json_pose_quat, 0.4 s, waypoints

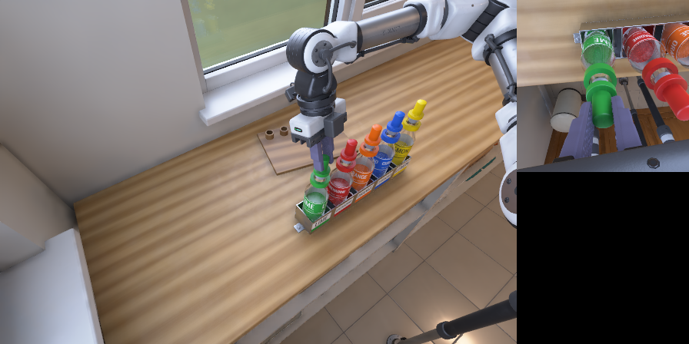R 527 142 247, -28 -7 -96, 25 -97 0, 21. Base. Camera 248 426 661, 59 -28 -76, -47 -88 -4
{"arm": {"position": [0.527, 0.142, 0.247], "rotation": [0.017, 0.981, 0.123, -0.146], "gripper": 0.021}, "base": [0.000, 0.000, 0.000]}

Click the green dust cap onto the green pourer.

{"arm": {"position": [0.527, 0.142, 0.244], "rotation": [0.018, 0.982, 0.123, -0.145], "gripper": 0.032}}
